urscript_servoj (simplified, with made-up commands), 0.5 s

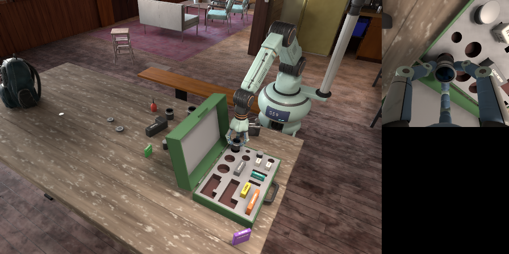R joints 10 37 92 2 44 -26, 523 -91 106, 0 0 -100, 97 25 0, 38, tips 0 -27 147, 23 13 146, -24 14 147. Torso joints 275. Base. Camera 1474 195 921, -69 -40 -60, -51 86 1
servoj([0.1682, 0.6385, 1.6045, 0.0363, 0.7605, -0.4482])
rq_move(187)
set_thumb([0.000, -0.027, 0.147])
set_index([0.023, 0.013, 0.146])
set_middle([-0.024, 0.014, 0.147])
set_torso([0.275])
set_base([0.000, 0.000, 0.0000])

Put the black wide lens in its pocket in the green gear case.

servoj([0.1702, 0.6418, 1.6089, 0.0396, 0.7464, -0.4539])
rq_move(213)
set_thumb([0.000, -0.012, 0.141])
set_index([0.007, 0.003, 0.138])
set_middle([-0.007, 0.002, 0.139])
